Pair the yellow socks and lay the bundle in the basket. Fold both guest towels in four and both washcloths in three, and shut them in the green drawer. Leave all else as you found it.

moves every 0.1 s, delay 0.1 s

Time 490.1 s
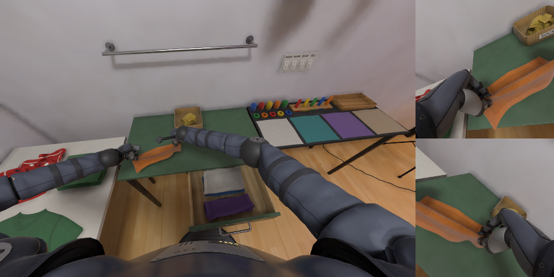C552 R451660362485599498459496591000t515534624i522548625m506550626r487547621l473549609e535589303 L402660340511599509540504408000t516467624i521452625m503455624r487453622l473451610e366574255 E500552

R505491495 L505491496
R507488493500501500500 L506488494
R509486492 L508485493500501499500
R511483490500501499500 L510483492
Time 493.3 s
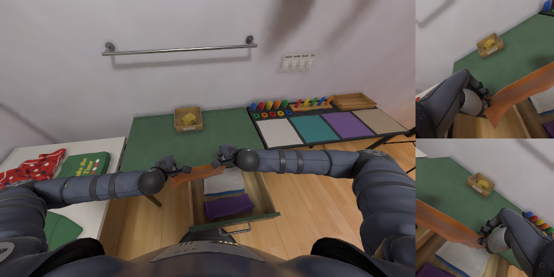C552 R513645325486599500476496597000t515534624i522548625m506550626r487547621l473549609e605584288 L460645313513599507524504403000t517467624i521452625m503456624r487453622l473451610e381592269 E500552

L500500500
hold
R501499500
hold
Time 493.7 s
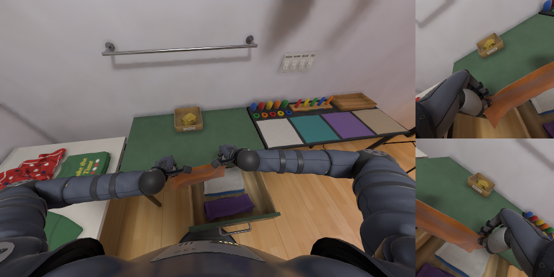C552 R513645325486599500476496597000t515534624i522548625m506550626r487547621l473549609e605584288 L461645313513599507524504403000t517467624i521452625m503456624r487453622l473451610e381593269 E500552

R502500499 L502500499
R513501493500501500500 L513501495500501500500
R525503487500502500500 L524503491500502500500
R531503484500502500500 L530503488501502500500
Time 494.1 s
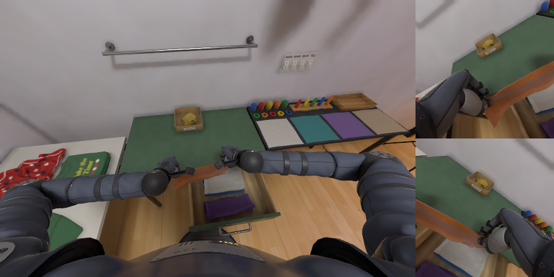C552 R518645323486599501477496597000t515534624i522548625m506550626r487547621l473549609e608583285 L465645311513599507523504403000t517467624i521452625m503456624r487453622l473451610e384594270 E500552

R532503484500502501500 L531503488501502500500e526518512
R530504485501502501500 L529504489500502500500e526516512
R527505487501502500500 L527504490500502500500e526516509
R526505488500502499500t505536483 L526505490500502500500e526515506
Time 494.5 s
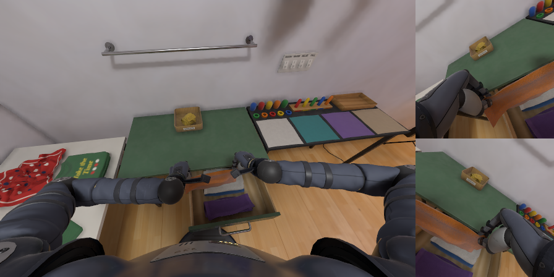C552 R531647317485599502480495598000t515534624i522548625m506550626r487547621l473549609e618580274 L478647307513599507520505402000t517467624i521452625m503456624r487453622l473451610e394602275 E500552

R526506488 L525506491500502500500e525514505
R526508488500502500500 L525508492501502500500e525513504
R526511489 L525511491e525513502
R525516490501501500500 L525516491501501500500
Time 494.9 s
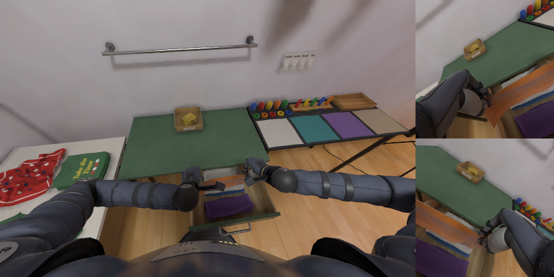C552 R542650312486599503483495598000t515534624i522549625m506551626r487547621l473549609e626576264 L489650303513599508517506402000t517467624i521452625m503456624r487453622l473451610e405609277 E500552

R524522491501501500500 L523521493
R518523493 L517523495501501500500
R511522495501501500500 L511522497
R505520498 L505519499e505504498
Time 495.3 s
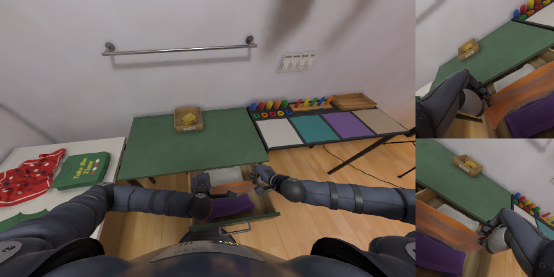C552 R551659308486599504484494599000t515534624i522549625m506551626r487547621l473549609e629575256 L498659300513599509516507402000t517467624i521452625m503456624r487453622l473451610e414615276 E500552

R502517500 L501517499e502502499
R500513501 L500514500500501500500
R500511500 L500512500
R500508500 L500507500
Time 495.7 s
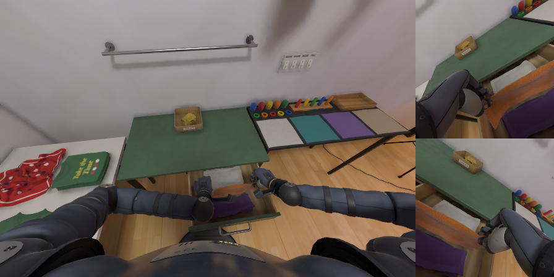C552 R553666308486599505485493599000t515534624i522549625m506551626r487547621l473549609e628578256 L499667300513599509515507401000t517467624i521452625m503456624r487453622l473451610e416616275 E500552

R500504500 L500504500
R500502500
hold
hold
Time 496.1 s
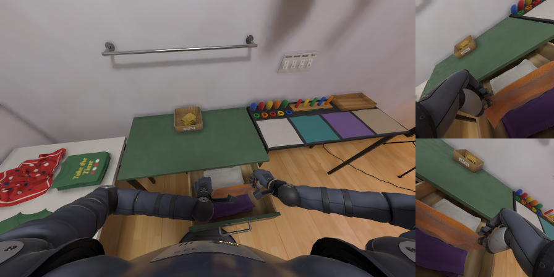C552 R553668308486599505485493599000t515534624i522549625m506551626r487547621l473549609e627580256 L499668300513599509515507401000t517467624i521452625m503456624r487453622l473451610e416617274 E500552

hold
hold
hold
hold
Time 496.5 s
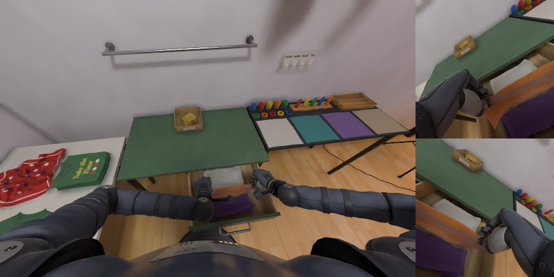C552 R553668308486599505485493599000t515534624i522549625m506551626r487547621l473549609e627580256 L499668300513599509515507401000t517467624i521452625m503456624r487453622l473451610e416617274 E500552

hold
hold
R499499500 L498500499
hold
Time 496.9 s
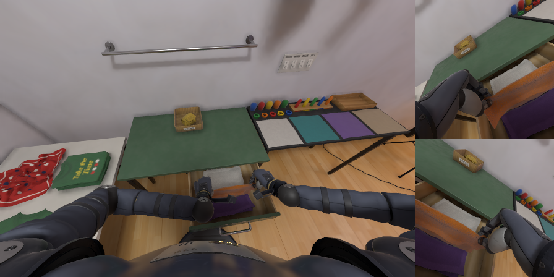C552 R553668308486599505485493599000t515534624i522549625m506551626r487547621l473549609e627580256 L499668300513599509515507401000t517467624i521452625m503456624r487453622l473451610e416617274 E500552

hold
hold
hold
hold
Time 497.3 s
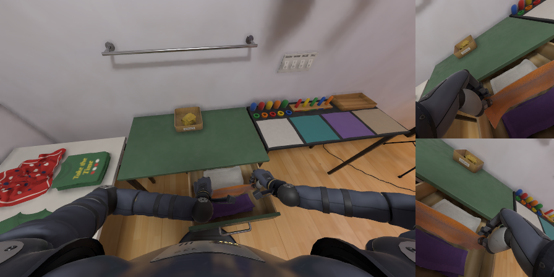C552 R552668308486599505485493599000t515534624i522549625m506551626r487547621l473549609e627580256 L499668300513599509515507401000t517467624i521452625m503456624r487453622l473451610e416617274 E500552

hold
hold
hold
R500502499 L500502500
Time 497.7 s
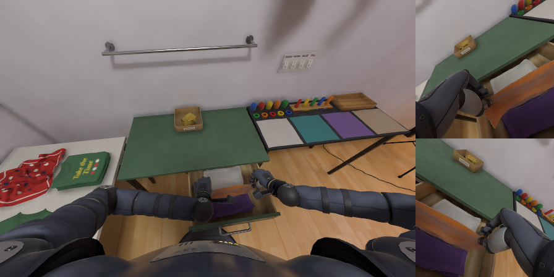C552 R552668308486599505485493599000t515534624i522549625m506551626r487547621l473549609e627580256 L499668300513599509515507401000t517467624i521452625m503456624r487453622l473451610e416617274 E500552

R500505498e499500503 L500505499
R500509496 L500509496
R501512494 L501512493
R502514490 L501514491
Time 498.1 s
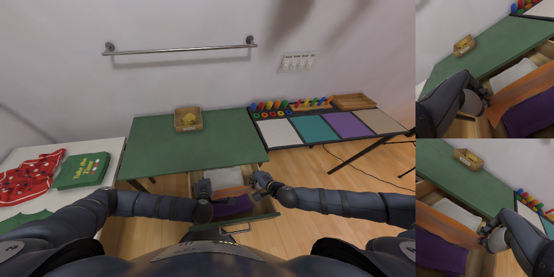C552 R552671307486599505485493599000t515534624i522549625m506551626r487547621l473549609e627581257 L499671298513599509515507401000t517467624i521452625m503456624r487453622l473451610e416617273 E500552

R502514488 L501514489
R502514487499500500500 L502513487e504504494
R502513487 L502513486499500500500e504504495
R502512486499500500500 L502512486498500500500e503505494
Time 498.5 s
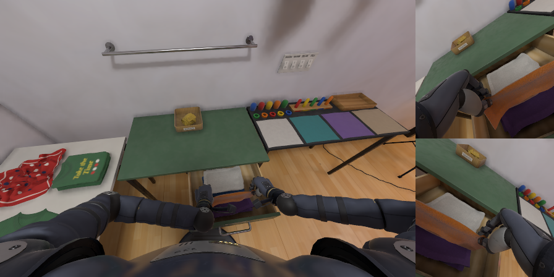C552 R553678301486599504485494599000t515534624i522549625m506551626r487547621l473549609e626584254 L500678293513599509515506401000t517467624i521452625m503456624r487453622l473451610e418620269 E500552

R502512486498500500500 L502511485498500500500e503505493
R502511486498500500500 L502512486498500499500
R502512486498500500500 L502513486498500499500
R502513486498500499500 L502513486498500500500
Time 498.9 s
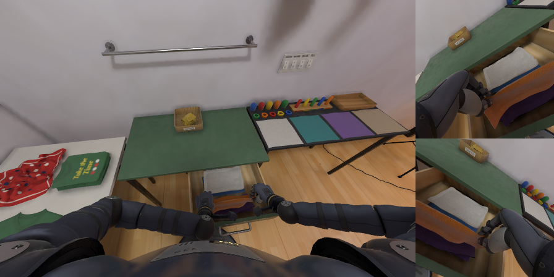C552 R554683295486599501485496599000t515534624i522549625m506551626r487547621l473549609e626586253 L501683287514599506516504401000t517467624i521452625m503456624r487453622l473451610e419622267 E500552

R502513487498500499500 L502513488498500500500
R502513489498500500500 L501512489
R501512491 L501511491498500500500
R501508494499500500500 L501509493
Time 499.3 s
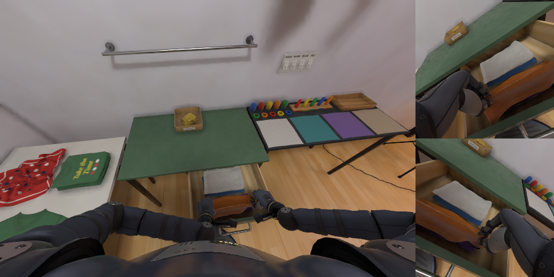C552 R555689290486599499485499599000t515534624i522549625m506551626r487547621l473549609e625588251 L502689282514599503516501401000t517467624i521452625m503456624r487453622l473451610e420624263 E500552

R501505496 L500506496
L500502498
hold
R500500500
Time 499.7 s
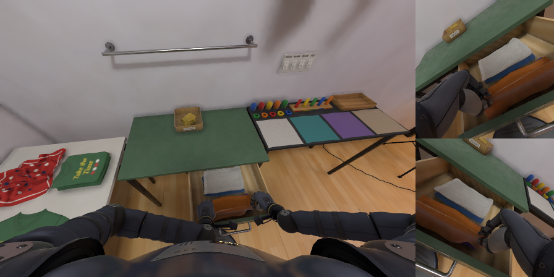C552 R555691288486599498484500599000t515534624i522549625m506551626r487547621l473549609e624589251 L502691280514599502516500401000t517467624i521452625m503456624r487453622l473451610e421625262 E500552

hold
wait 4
R500501499499500500500 L500502500
R500503499 L500504499499500500500e501499503
R500507499498500499500 L500506498498500499500
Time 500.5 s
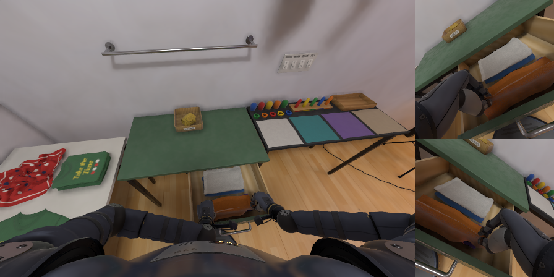C552 R555691288486599497485501599000t515534624i522549625m506551626r487547621l473549609e624590251 L502692280514599502516500401000t517467624i521452625m503456624r487453622l473451610e421625262 E500552

R500510498497500499500 L500509498497500499500
R500511499497500500500 L500512498496500500500
R500511500497500500500 L500512500497500500500
R499511503497500499500e495505509 L499511503497500499500
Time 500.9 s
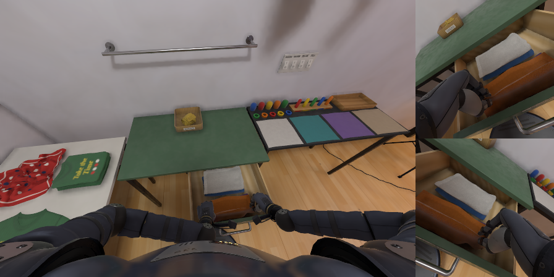C552 R556696288487599493485505599000t514534624i522548625m506550626r487547621l473549609e622592252 L502697279515599497516495401000t517467624i521452625m503456624r487453622l473451610e422625262 E500552

R499511506497500499500e494505511 L499511506497500499500
R499511509497500500500e493504511 L498511510497500500500
R498510511497500500500e493504511 L498509512497500500500
R498509512497500499500 L498509512497500500500
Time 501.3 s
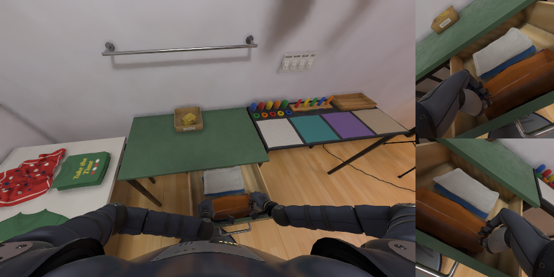C552 R555701290487599489485509598000t514534624i522548625m506550626r487547621l473549609e620594256 L502701282515599493516491402000t517467624i521452625m503456624r487453622l473451610e422625262 E500552

R498509512497500499500 L498509511497500499500
R498509511497500499500 L498508512497500499500
R499508511497500499500 L498508512497500500500
R499508511497500500500 L499508511497500499500
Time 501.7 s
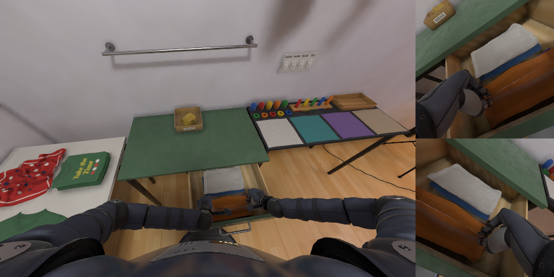C552 R554705295489598484485514598000t514534624i522548625m506550626r487547621l473549609e617596261 L501705287516598489516486402000t517467624i521452625m503456624r487453622l473451610e422624265 E500552

R498508511497500500500 L498508511497500499500e502497508
R498506511 L498507510498500500500
R499505510498500499500 L499505509498500500500
R499504506 L499503506
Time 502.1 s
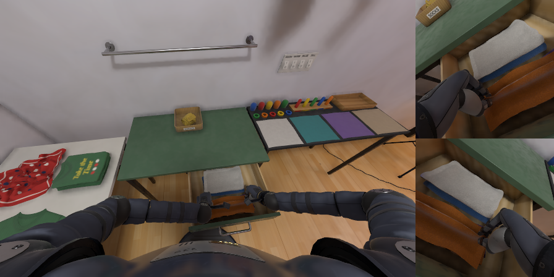C552 R554708300489597481485518597000t514534624i522548625m506550626r487547621l473549609e614597265 L500708292517597485516482403000t517467624i521452625m503456624r487453622l473451610e423623267 E500552

R499502504499500500500 L499502504499500500500
hold
hold
hold
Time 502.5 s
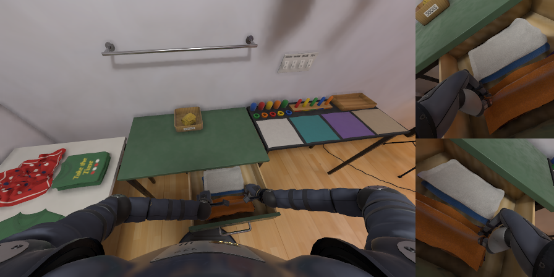C552 R553709302489597479485519597000t514534624i522548625m506550626r487547621l473549609e612597268 L500709293517597484516481403000t517467624i521452625m503456624r487453622l473451610e423622268 E500552

R500500502499500500500 L500500502499500500500
R500500505498500500500 L499500504498500499500
L499500504
R500499502
hold
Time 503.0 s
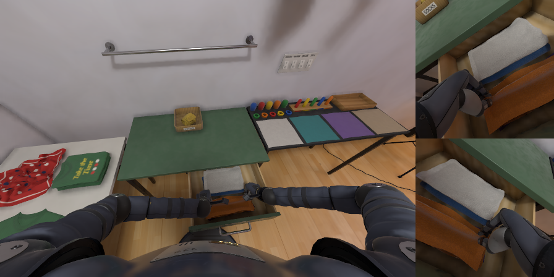C552 R553709303489597477485521597000t514534624i522548625m506550626r487547621l473549609e611597269 L500709294518597482515479403000t517467624i521452625m503456624r487453622l473451610e423622269 E500552

hold
hold
hold
Rt504532486i497484492m499490495r500502501l499502501 L500499500t502471487i498516492m502504497r500497500l499498500
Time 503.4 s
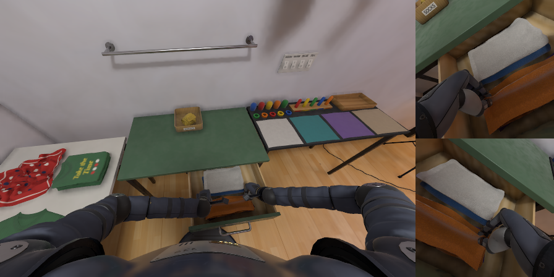C552 R553709303489597477485521597000t514534624i522548625m506550626r487547621l473549609e611597270 L500709295518597482515479403000t517467624i521452625m503456624r487453622l473451610e423622269 E500552

R500498500t502514495i499501499m498504499r500508501l498509501 L500498501t500487495i500496500m500491500r499489501l496488501
R500497501t501493500i500520501m498517500r499524501l498521501 L499497501t499507500i500481501m499478502r499479502l498480501
R500497501t501484500i500523501m499520500r499525500l500523500 L499497501t498515501i500476500m500477501r500479500l500476500
R499496501t501480501i499520499m499516499r500518499l501515499 L500497501t498520502i499478499m501483500r501486499l502484499
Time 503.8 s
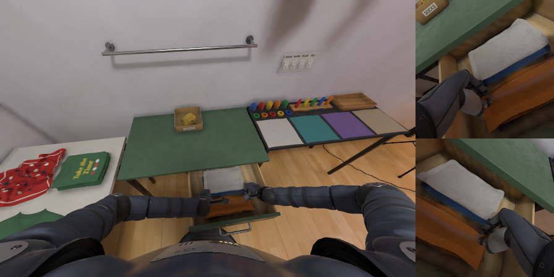C552 R553708303489597477485521597005t514536623i522555626m505556625r487557623l471558610e612596269 L500708295518597482515479403004t517465622i521445626m503446625r486442623l470440611e422622269 E500552

R499496502t500487500i499512499m500512499r501509499l501508499 L500496502t499512501i500487499m501487500r501492498l502491499
R499497501t500496500i499505499m500506500l501505499 Lt500504500i500496500m500493500r501494499l501496499
R500498500 L500498501r500496500
R500499500 L500498500t500499500
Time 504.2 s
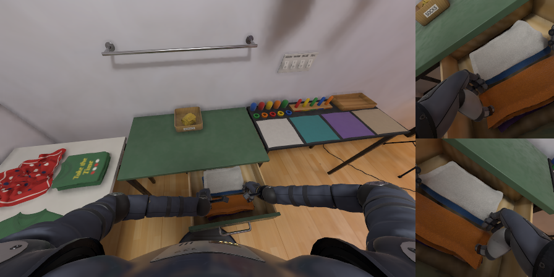C552 R553707304489597477485521597043t515517624i521575625m504575625r487576622l472575609e612595270 L500707295518597482515479403043t515483624i521424625m504426625r487427621l472423610e422621270 E500552

hold
hold
hold
R500495500 L500495500
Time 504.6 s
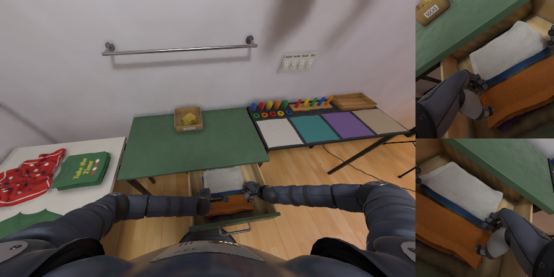C552 R553706304489597477485521597043t515518624i521576625m504576625r488576622l472577609e612595270 L500706295518597482515479403042t515482624i521425625m504425625r487424622l472422609e422621270 E500552

R500488500501500500500 L500489500501500501500
R500480501503500500500 L499481501503500501500e495495505
R500474501504500500500 L499474501504500500500e492494506
R500472502504500501500 L497472500504500500500e490495504
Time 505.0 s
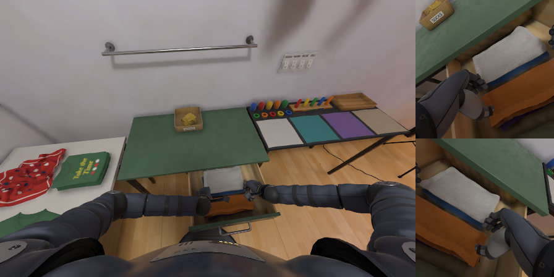C552 R553698304489598481485517597043t515518624i521576625m504576625r488576622l472577609e616591268 L499698296517598486516483403042t515482624i521425625m504425625r487424622l472422609e419619271 E500552

R501473502505500501500e512485495 L494473500504500501500e488495502
R502474501505500501500 L489474500505500501500e485494501
R503475501505500501500 L484475499505500501500e481492500
R505477502505500501500 L479477497505500501500e477491499
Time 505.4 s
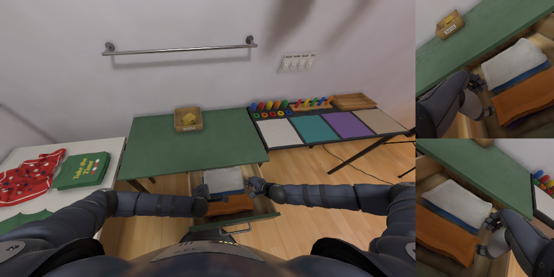C552 R554688305488598488484511598043t515518624i521576625m504576625r488576622l472577609e620586266 L496688296516598492516489402042t515482624i521425625m504425625r487424622l472422609e415617272 E500552

R505478502505500501500 L475478497505500501500e474489497
R506479502504500501500 L471480497505500501500e472488495
R506482502504500500500 L471483497504500501500e472487493
R505488502504500500500 L476488497503500500500e478489494
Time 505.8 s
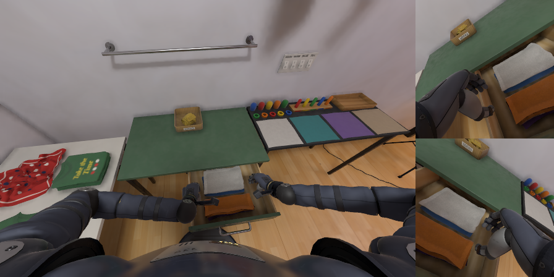C552 R556678306487599495485503599043t515518624i521576625m504576625r488576622l472577609e625580261 L484678295514599500516497401042t515482624i521425625m504425625r487424622l472422609e403613271 E500552

R504492501 L484493498502500500500
L493497499
hold
L500500500
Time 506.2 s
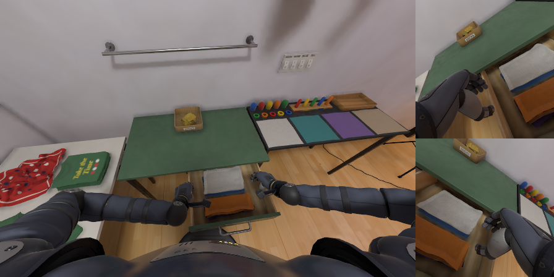C552 R558675307487599497484500599043t515518624i521576625m504576625r488576622l472577609e627578259 L478675295514599502516500401042t515482624i521425625m504425625r487424622l472422609e396609269 E500552

hold
Rt500505500i500497500m500496500r500496500l500495500
R499499497502500501500i500496500m500495500r500495500 L498498500
R498499493504500501500t500505500m500495500r500495500l500494500 L496497500501500500500
R498499486506500501500t500504500i500496500m500495500r500495500l500495500 L492494500
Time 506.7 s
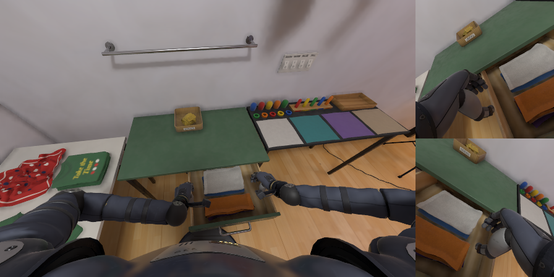C552 R557675306486599499484499599036t515521624i521573625m504572625r488573622l472574609e627578258 L478675294514599502516500401042t515482624i521425625m504425625r487424622l472422609e396609268 E500552

R497498480509500502500t500504500i500496500m500495500r500495500l500495500 L487491499502500500500
R495497474512500503500t499504500m500495500r500495500l500495500 L483488500
R495497471514500502500t499504500i501496500m500495500r500495500l501495500 L480487500502500501500
R494498471514500503500t500504500m500495500r500495500l501495500 L479486501503500501500
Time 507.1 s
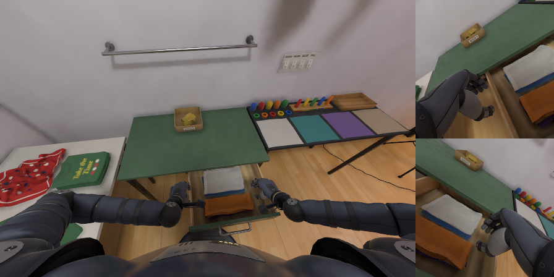C552 R556674299484598512485486598026t515526624i520569625m504566625r488567622l472568609e628580251 L472671294514599504516502401042t515482624i521425625m504425625r487424622l472422609e391606266 E500552

R494499473515500503500t500504500i500496500m500495500r500495500l500495500 L478486501503500500500e481482495
R494500474515499503500t500504500i500496500m500495500r500495500l500495500 L478486502503500500500
R495501474515499503500t500504500i500496500m500495500r500495500l500495500 L477486503503500501500
R495502474515499503500t500504500i500496500m500495500r500495500l500495500e492517492 L476486504504500501500
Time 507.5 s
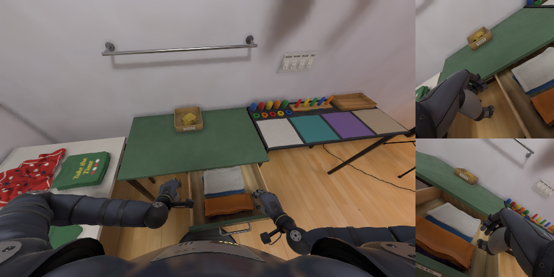C552 R553673287479592533486464592016t515531624i521564625m504560626r488561622l472561609e628586244 L463665295513599509516507401042t515482624i521425625m504425625r487424622l472422609e382598264 E500552

R495502474514500503500t500504500i500496500m500494500r500495500l500495500e491518493 L476486504504500501500
R495502476514500502500t500504500i500496500m500494500r500495500l500495500e489520492 L476487504504500500500
R495502478515499502500t500505500i500496500r500495500 L477487505504500500500
R495502480515499503500t500505500i500496500 L479487505504500501500
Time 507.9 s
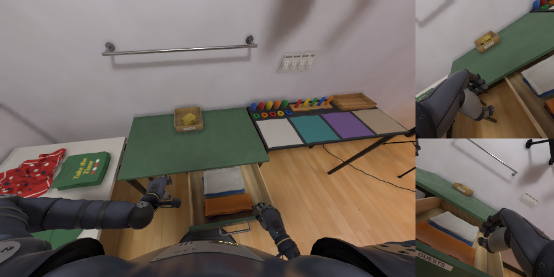C552 R551674276475582552487444582006t515535624i521559625m504553626r488555622l472555609e624594240 L452659297512598515516513402042t515482624i521425625m504425625r487424622l472422609e373589258 E500552

R495503481514500503500t500505500i500496500 L480487506504500501500
R494504483514500502500t500505500i500496500m500499500 L482488506504500500500
R494505485514500502500i500495500 L484489505504500500500
R494506487513500502500t500501500i500499500 L486491504504500501500
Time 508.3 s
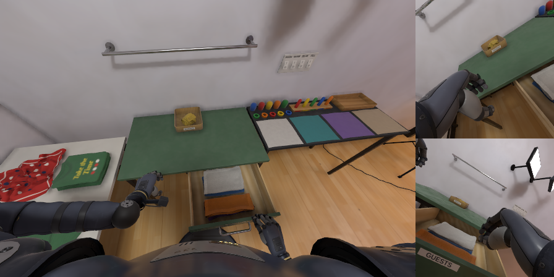C552 R549674268472566569489426567000t515541625i521555625m504551626r488551622l472553609e617603236 L443653300512597521515519403042t515482624i521425625m504425625r487424622l472422609e367581253 E500552

R495506490510500501500t500506498i500497499m500498499 L489492504503500501500
R497504495507500501500t501511496i499495498m500497498 L493495503502500500500
R498502498504500501500t501515494i499493497m500496498 L497497502
R499501499t501506498i499497499m500499499 L499499501
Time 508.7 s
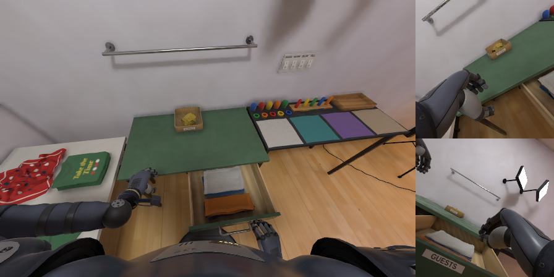C552 R547676264470553579492416553000t515544624i521553625m504550625r488551622l472553609e610611233 L438649302511596525515524404042t515482624i521425625m504425625r487424622l472422609e365575249 E500552

Rt500503499i500498499
hold
hold
R500502500 L500502500
R500507500e500508502 L500507500e500507502
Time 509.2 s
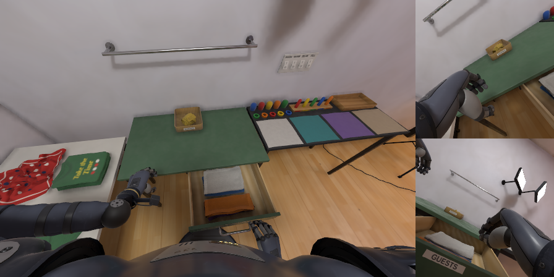C552 R546676264470552580492415553000t515544624i521554625m504550625r488551622l472553609e610611232 L438649302511596525515524404042t515482624i521425625m504425625r487424622l472422609e365575249 E500552

R500514500e500516502 L500514500e500515502
R500520501e500521500 L500520500e500521501
R500525500e498523499 L500525500e501524501
R500526499e496524499 L500526500e501525501
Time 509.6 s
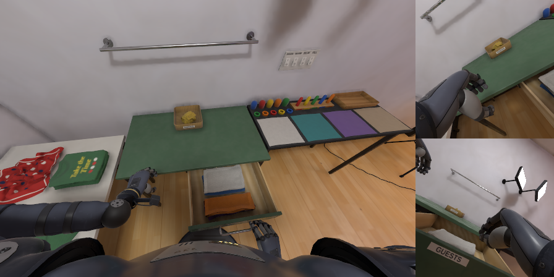C552 R546676264470553580492415553000t515544624i521554625m504550625r488551622l472553609e610612233 L438650302511596525515524404042t515482624i521425625m504425625r487424622l472422609e365575250 E500552

R500522500e498522500 L500522500e501522500
R500520500e499520500 L500520500e500521500
R500519500e500520500 L500519500e500520500
R500520500e500520500 L500520500e500520501
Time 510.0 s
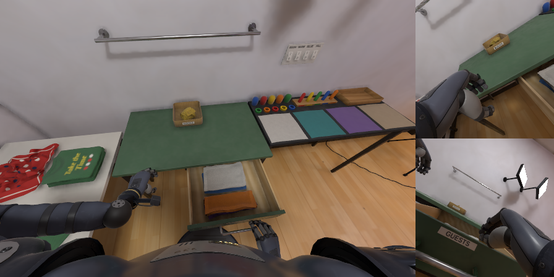C552 R547678264470552580492415553000t515544624i521554625m504550625r488551622l472553609e609612233 L438651302511596525515524404042t515482624i521425625m504425625r487424622l472422609e365576250 E500552

R500519500e500520500 L499520500e500520501
R500518500e501520500 L499518500e500520500
R500515500e504518500 L500514500e499519499
R500508500e503511500 L500508500
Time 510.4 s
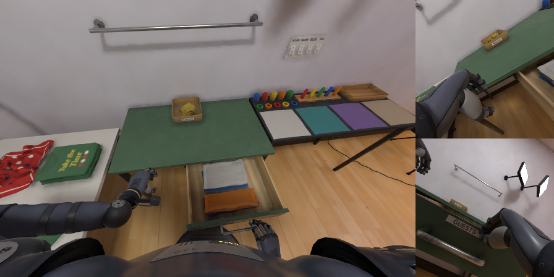C552 R546677264470552580492415553000t515544624i521554625m504550625r488551622l472553609e609612233 L438651302511596525515524404042t515482624i521425625m504425625r487424622l472422609e365576250 E500552

hold
L500500500501500500500
hold
hold
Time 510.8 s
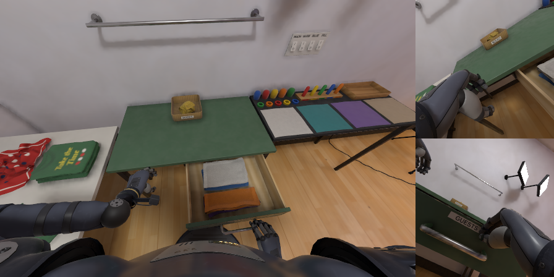C552 R546676264470553580492415553000t515544624i521554625m504550625r488551622l472553609e610611233 L438649302511596526515524404042t515482624i521425625m504425625r487424622l472422609e365575249 E500552

hold
R500500501
R500500503
R499500506501501500500
R498500508
